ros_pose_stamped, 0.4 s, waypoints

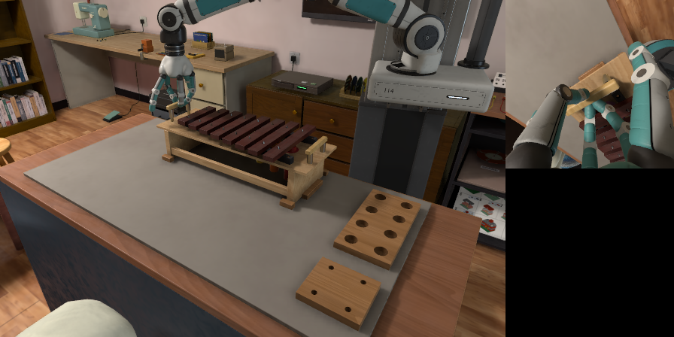R 326 -674 174, 1 -1 -100, 22 97 -1, 10, tips 0 -14 146, 89 -29 145, 7 10 145, -7 10 145, -89 -29 145. Base. Camera 1286 -54 571, -81 -31 -50, -36 93 0
pose: {position: {x: 0.3263, y: -0.6742, z: 0.1742}, orientation: {x: 0.113, y: 0.994, z: -0.006, w: 0.003}}
gripper: {position: 0.0102}
thumb: {thumb_x: 0.0000, thumb_y: -0.0143, thumb_z: 0.1460}
index: {index_x: 0.0894, index_y: -0.0291, index_z: 0.1452}
middle: {middle_x: 0.0068, middle_y: 0.0105, middle_z: 0.1451}
ring: {ring_x: -0.0071, ring_y: 0.0103, ring_z: 0.1452}
little: {little_x: -0.0890, little_y: -0.0290, little_z: 0.1450}
base: {forward: 0.0000, left: 0.0000, turn_left: 0.000}

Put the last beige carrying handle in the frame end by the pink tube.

pose: {position: {x: 0.3261, y: -0.6732, z: 0.1702}, orientation: {x: 0.113, y: 0.994, z: -0.005, w: 0.003}}
gripper: {position: 0.0096}
thumb: {thumb_x: 0.0000, thumb_y: 0.0137, thumb_z: 0.1260}
index: {index_x: 0.0891, index_y: -0.0295, index_z: 0.1453}
middle: {middle_x: 0.0049, middle_y: -0.0116, middle_z: 0.1321}
ring: {ring_x: -0.0052, ring_y: -0.0127, ring_z: 0.1312}
little: {little_x: -0.0894, little_y: -0.0292, little_z: 0.1450}
base: {forward: -0.0001, left: -0.0002, turn_left: 0.000}
